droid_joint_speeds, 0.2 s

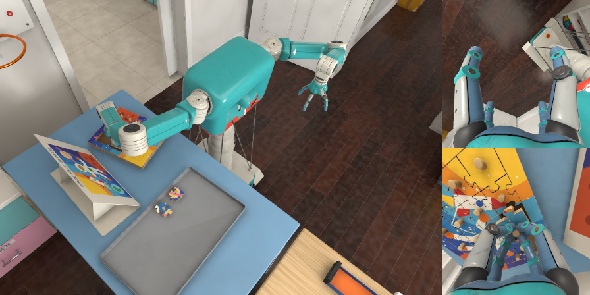R joints 91 105 111 116 -99 -68 -50, -218 -519 69, -1 1 -100, -85 -52 1, 7, tips 0 -10 123, 10 0 123, 0 10 123, -11 0 123. L joints 81 59 -43 122 -75 111 -7, 368 205 211, 0 0 -100, 0 -100 0, 126, tips 0 73 123, 73 0 123, 0 -73 123, -73 0 123. Torso joints 326. Base. Camera 677 -901 1277, -35 46 -82, 76 65 5

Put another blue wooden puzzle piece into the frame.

[0.06, 0.03, 0.08, 0.01, 0.05, 0.14, 0.25, 1.00, 0.000, 0.000, 0.000, 0.000, 0.000, 0.000, 0.000, 0.000, 0.000, 0.000, 0.000, 0.000, 0.00, 0.00, 0.00, 0.00, 0.00, 0.00, 0.00, 0.00, 0.000, 0.000, 0.000, 0.000, 0.000, 0.000, 0.000, 0.000, 0.000, 0.000, 0.000, 0.000, 0.000, 0.000, 0.000, 0.00]
